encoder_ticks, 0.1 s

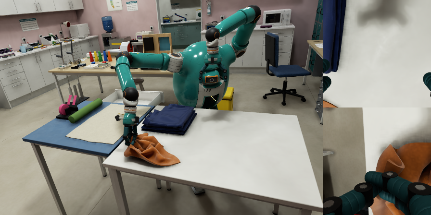R joints 97 109 -102 93 -92 49 48, 459 -636 894, 31 -25 -92, -72 57 -39, 0, tips 0 -1 143, 12 -6 141, -12 9 145. L joints 157 26 -103 89 -40 73 137, 354 -121 1085, 1 0 -100, 54 84 0, 112, tips 0 65 145, 12 -64 147, -12 -64 147. Torso joints 435. Base. Camera 1380 -709 1476, -88 24 -41, 31 95 -10
3153,3292,887,3105,1004,2604,2593,0,0,-1,143,12,-6,141,-12,9,145,3829,2338,881,3057,1595,2874,3607,112,0,65,145,12,-64,147,-12,-64,147,435,0,0,2048

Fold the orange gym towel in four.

3138,3339,888,3207,844,2550,2744,0,0,25,124,12,-18,133,-12,-16,133,3829,2338,881,3057,1594,2874,3608,112,0,65,145,12,-64,146,-12,-64,147,435,0,0,2048
